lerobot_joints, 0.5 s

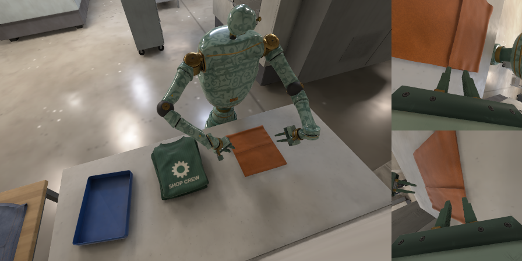R joints 74 50 -102 94 -73 43 8, 449 -151 871, 2 67 -74, 0 -74 -67, 26. L joints 59 18 -52 47 131 -133 -13, 476 161 867, -52 -37 -77, -83 1 56, 26. Torso joints 369. Base. Camera 971 -475 1853, -60 13 -79, 31 95 -7
{"right_j1.pos": 74.4, "right_j2.pos": 50.5, "right_j3.pos": -102.3, "right_j4.pos": 94.1, "right_j5.pos": -73.2, "right_j6.pos": 42.7, "right_j7.pos": 8.1, "right_grip.pos": 23, "left_j1.pos": 59.3, "left_j2.pos": 17.6, "left_j3.pos": -52.1, "left_j4.pos": 46.5, "left_j5.pos": 130.9, "left_j6.pos": -133.0, "left_j7.pos": -12.5, "left_grip.pos": 24, "t1.pos": 369.0, "forward.pos": 0.0, "left.pos": 0.0, "turn_left.pos": 0.0}

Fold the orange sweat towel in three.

{"right_j1.pos": 75.4, "right_j2.pos": 48.8, "right_j3.pos": -102.3, "right_j4.pos": 91.9, "right_j5.pos": -73.6, "right_j6.pos": 46.0, "right_j7.pos": 4.0, "right_grip.pos": 23, "left_j1.pos": 59.9, "left_j2.pos": 17.3, "left_j3.pos": -52.0, "left_j4.pos": 46.5, "left_j5.pos": 129.3, "left_j6.pos": -132.1, "left_j7.pos": -12.9, "left_grip.pos": 24, "t1.pos": 369.0, "forward.pos": 0.0, "left.pos": 0.0, "turn_left.pos": 0.0}
